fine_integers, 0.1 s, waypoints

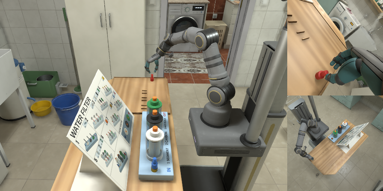R 383 -331 77, 0 0 -100, 99 16 0, 22, tips 13 22 105, 20 57 106, 5 57 105. Base. Camera 408 883 684, 2 -84 -55, -100 -2 0
38330,-33130,7676,-20312,-23904,15,2208,1302,2237,10467,1995,5703,10551,525,5707,10526,0,0,0

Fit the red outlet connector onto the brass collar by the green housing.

38338,-33200,7254,-20311,-23909,15,2202,1315,2211,10471,1972,5728,10550,519,5569,10525,40,-82,0
